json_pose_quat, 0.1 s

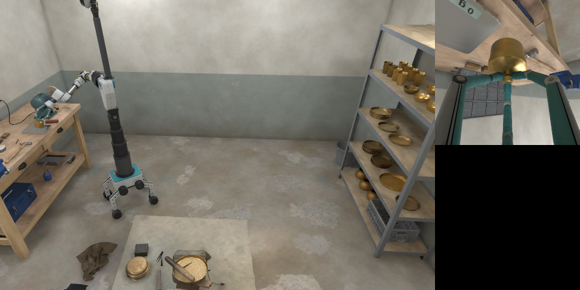R 608 -325 104, 76 14 -63, 16 91 39, 13, tips 0 -14 199, 12 7 199, -9 5 199. Base. Camera 473 2618 1360, -44 -72 -53, -85 52 0
{"arm": {"position": [0.608, -0.325, 0.104], "rotation": [0.403, 0.155, 0.890, 0.149], "gripper": 0.013, "thumb": [0.000, -0.014, 0.199], "index": [0.012, 0.007, 0.199], "middle": [-0.009, 0.005, 0.199]}, "base": [0.000, 0.000, 0.000]}

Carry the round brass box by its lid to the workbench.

{"arm": {"position": [0.615, -0.324, 0.103], "rotation": [0.397, 0.156, 0.892, 0.147], "gripper": 0.000, "thumb": [0.001, -0.002, 0.195], "index": [-0.003, -0.008, 0.192], "middle": [-0.004, 0.003, 0.197]}}
